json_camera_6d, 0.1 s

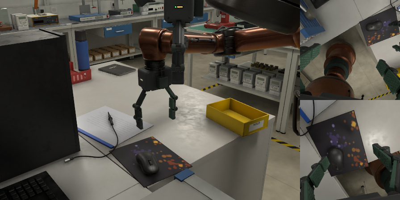R 21 67 998, 4 92 39, 86 -23 45, 113. L 65 -62 696, 2 92 39, 9 -39 92, 138. Camera 1337, -2 -92 -39
{"right": {"position": [0.021, 0.067, 0.998], "rotation": [-0.502, -0.322, 0.803, 0.864, -0.225, 0.450], "gripper": 0.113}, "left": {"position": [0.065, -0.062, 0.696], "rotation": [-0.996, -0.016, 0.090, 0.089, -0.386, 0.918], "gripper": 0.138}}

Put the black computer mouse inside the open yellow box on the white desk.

{"right": {"position": [-0.005, 0.114, 0.958], "rotation": [-0.369, -0.353, 0.860, 0.929, -0.160, 0.333], "gripper": 0.113}, "left": {"position": [0.065, -0.062, 0.696], "rotation": [-0.996, -0.015, 0.090, 0.089, -0.387, 0.918], "gripper": 0.138}}
